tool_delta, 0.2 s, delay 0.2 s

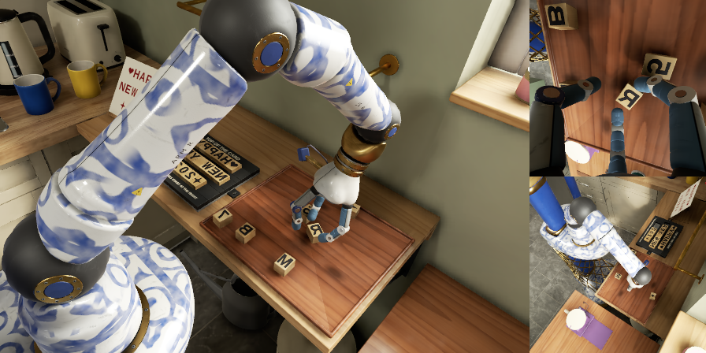R 120 560 508, -33 94 -10, 90 34 27, 48, tips 0 -32 147, 28 16 147, -28 16 147. Base. Camera 605, 3 65 76, 100 -4 0

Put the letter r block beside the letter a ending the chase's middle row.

R500502502500500500485t500508500i493496499m508496499 B500500500
